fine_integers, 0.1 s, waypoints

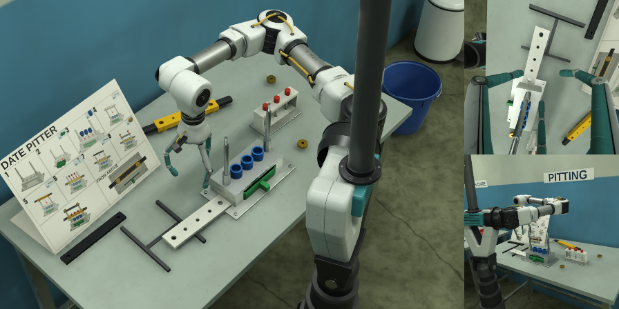R 436 -86 166, 1 1 -100, 82 -57 1, 89, tips 0 -51 199, 44 26 199, -44 25 199. Base. Camera -115 945 1503, 27 -62 -74, -92 -39 0
43595,-8648,16593,-27841,-14492,-287,8904,0,-5110,19887,4404,2553,19936,-4402,2526,19917,0,0,0

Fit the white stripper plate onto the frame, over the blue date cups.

42857,-4743,11832,-26714,-16276,-276,8958,0,-5069,19889,4340,2554,19933,-4439,2535,19919,11,-44,5
